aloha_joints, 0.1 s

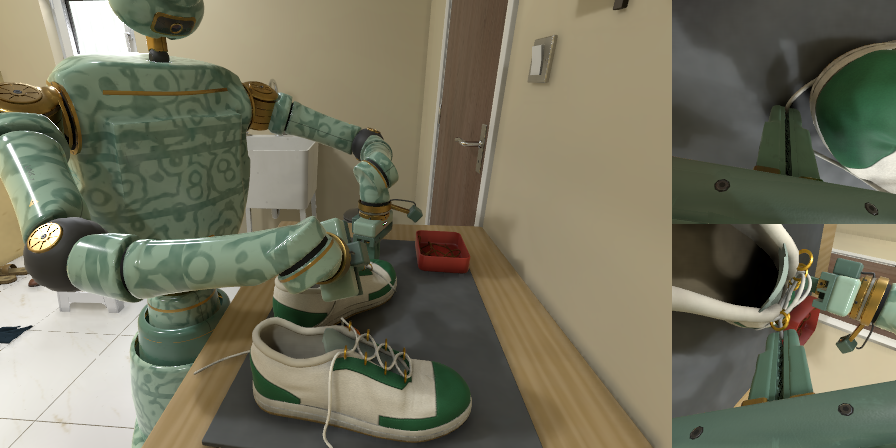R joints 71 12 -58 62 136 -87 18, 553 52 118, -24 84 -49, -52 31 80, 2. L joints 73 45 -75 105 -145 109 34, 483 211 21, 1 -1 -100, 20 -98 1, 1. Torso joints 266. Base. Camera 871 -385 406, -59 72 -37, 77 64 0
[1.272, 0.781, -1.309, 1.828, -2.527, 1.895, 0.595, 0.01, 1.246, 0.218, -1.009, 1.076, 2.367, -1.522, 0.316, 0.02, 0.266, 0.000, 0.000, 0.000]

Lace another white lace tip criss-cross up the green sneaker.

[1.264, 0.784, -1.312, 1.824, -2.531, 1.887, 0.594, 0.00, 1.248, 0.216, -1.009, 1.072, 2.368, -1.523, 0.316, 0.00, 0.266, 0.000, 0.000, 0.000]
